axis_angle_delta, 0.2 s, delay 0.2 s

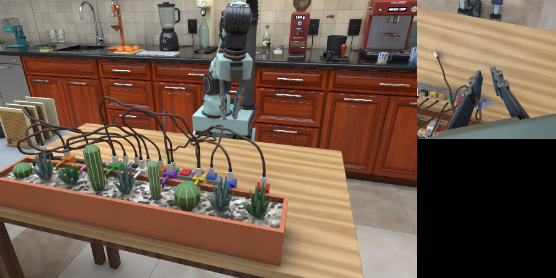R 505 171 176, -15 -10 -98, -43 90 -3, 23. Base. Camera 1402 372 508, -87 -26 -42, -28 96 -2

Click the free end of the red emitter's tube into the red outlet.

position: -1.4 -11.3 -2.2; rotation: -0.27 0.67 0.69 19.4
base: 0.0 0.0 0.0
